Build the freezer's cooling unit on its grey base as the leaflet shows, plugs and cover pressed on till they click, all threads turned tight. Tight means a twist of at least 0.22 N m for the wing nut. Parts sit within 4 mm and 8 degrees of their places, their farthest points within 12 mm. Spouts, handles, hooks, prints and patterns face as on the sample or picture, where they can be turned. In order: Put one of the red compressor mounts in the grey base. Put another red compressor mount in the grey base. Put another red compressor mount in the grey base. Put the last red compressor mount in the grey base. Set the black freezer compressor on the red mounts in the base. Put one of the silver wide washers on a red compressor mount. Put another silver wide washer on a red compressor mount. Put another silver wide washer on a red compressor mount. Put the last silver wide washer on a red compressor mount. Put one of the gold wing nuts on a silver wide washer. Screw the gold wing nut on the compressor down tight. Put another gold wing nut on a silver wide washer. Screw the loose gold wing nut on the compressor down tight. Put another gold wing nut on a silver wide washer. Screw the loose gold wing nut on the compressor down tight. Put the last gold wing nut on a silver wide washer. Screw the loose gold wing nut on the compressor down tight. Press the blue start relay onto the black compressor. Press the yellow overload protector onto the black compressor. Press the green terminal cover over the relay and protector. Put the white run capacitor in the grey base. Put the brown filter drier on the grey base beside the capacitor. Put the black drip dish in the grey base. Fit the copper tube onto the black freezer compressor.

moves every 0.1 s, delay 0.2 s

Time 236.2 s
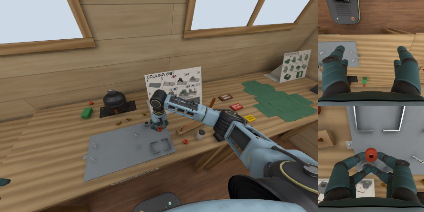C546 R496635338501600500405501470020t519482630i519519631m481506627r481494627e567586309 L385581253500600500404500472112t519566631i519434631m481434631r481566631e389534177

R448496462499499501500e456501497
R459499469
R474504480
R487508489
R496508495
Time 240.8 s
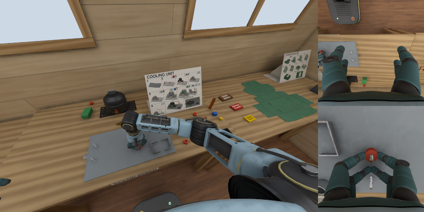C546 R468647318500600499405500468020t519482630i519519631m481506627r481494627e544593305 L385581253500600500404500472112t519566631i519434631m481434631r481566631e389534177

R501499499t500509497i500484494m500495498r500505498
R501498499t500503499i500495498m500498499r500502499
Rt500499500i500501500m500501500r500499500
R501496500t500497500i500503500m500503500r500497500
R501491500t500495500i500505500m500505500r500495500
R502482500t500498500i500502500m500507501r500493501
R505466502t500492500i500508500m500514502r500485502
R512455506501500500500i500505500m500515503r500484503
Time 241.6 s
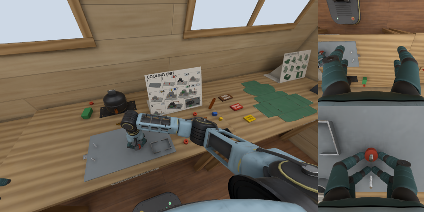C546 R468646318500600499405500468027t519479631i519522631m481509627r481491627e544592305 L385581253500600500404500472112t519566631i519434631m481434631r481566631e389534177

R529459517502500501500i500505500m500513502r500486502
R547473528503500501500m500509502r500491502
R561487537504500501500
R566495541504501501500m500503501
R566499541504501501500
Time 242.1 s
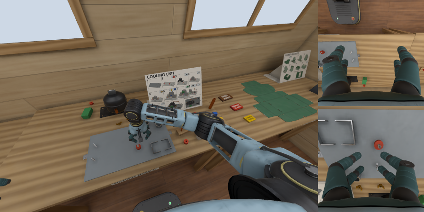C546 R479631325499600502405499468042t519471631i519529631m481527630r481473630e557588309 L386581253501600500404500472112t519566631i519434631m481434631r481566631e390534177

R566501541505501501500
R565503540505500501500r500499500
R565503540505500501500
R566503540505500501500
R566503541505501501500e540483488
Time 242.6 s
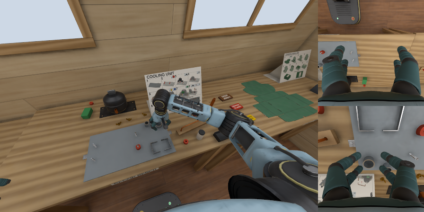C546 R503631341497600508405499469042t519471631i519529631m481528631r481472631e575585307 L385581253500600500404500472112t519566631i519434631m481434631r481566631e389534177

R566503541505501501500
R565502541505501501500
R565502540505500501500
R565502540505500501500
R563503539505500501500
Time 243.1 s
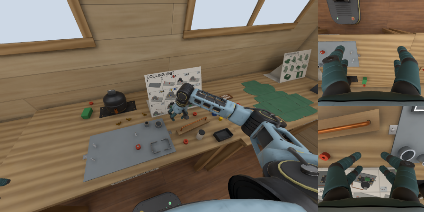C546 R533632361494599515405499469042t519471631i519529631m481528631r481471631e594577301 L385580253500600500404500472112t519566631i519434631m481434631r481566631e389534177

R560503537505501501500
R552502532
R543501526504501500500
R530501518
R519501511
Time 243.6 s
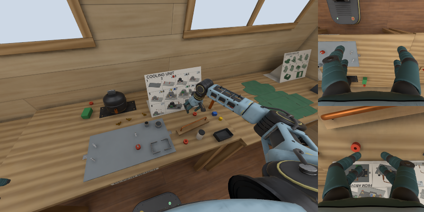C546 R556634376493598520405499470042t519471631i519529631m481528631r481471631e599575298 L385580253500600500404500472112t519566631i519434631m481434631r481566631e389534177

R510500505502500500500
hold
hold
R500499499500500500500
hold
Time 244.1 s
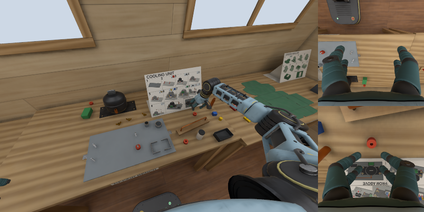C546 R565634381493597523405500470042t519471631i519529631m481528631r481471631e599574298 L385580253500600500404500472112t519566631i519434631m481434631r481566631e389534177

hold
hold
R500500499
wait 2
R500508499
R499517499
R499526499
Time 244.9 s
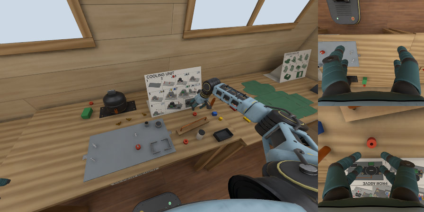C546 R565635381493597523405500470042t519471631i519529631m481528631r481471631e599574298 L385580253500600500404500472112t519566631i519434631m481434631r481566631e389534177

R499529499
R501527498
R500521498t500505500i500494500m500494500r500506500
R501512499t500511500i500488500m500488500r500512500
R500506499t500511500
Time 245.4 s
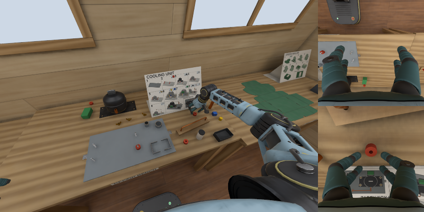C546 R565646381493597523405500470040t519472631i519528631m481528631r481472631e596578298 L385580253500600500404500472112t519566631i519434631m481434631r481566631e389534177

R500502499t500502500i500496499m500496499r500504499
R500501499t500505498i500490497m500490497r500509497
Rt500510496i500483494m500485494r500515494
Rt500512496i500482493m500483493r500517494
Rt500513496i500482493m500487495
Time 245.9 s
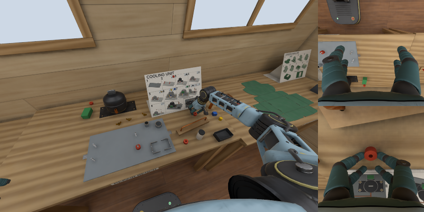C546 R565648381493597523405500470024t519480630i519519630m481515630r481484629e596579298 L385580253500600500404500472112t519566631i519434631m481434631r481566631e389534177

Ri500481493m500493497
hold
R500499499
R500492499
R498483498
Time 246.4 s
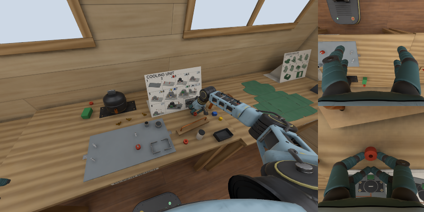C546 R565648381493597523405500470022t519481630i519519630m481506626r481493627e596579298 L385580253500600500404500472112t519566631i519434631m481434631r481566631e389534177

R485474493
R468471485
R449476477e498497503
R436484472e491501507
R429491469
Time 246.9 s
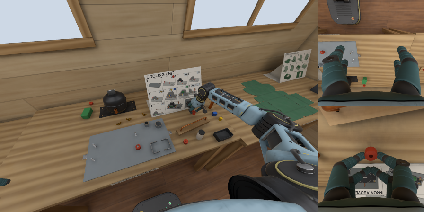C546 R556639377493597523405500470022t519481630i519519631m481506626r481493627e597577298 L385580253500600500404500472112t519566631i519434631m481434631r481566631e389534177

R427494468
R426495468
R426495468t500510497i500482494m500496499r500504499
R427495468499499500500t500506499i500488496m500502501r500499501
R427496467t500504500i500491498m500504502r500496502
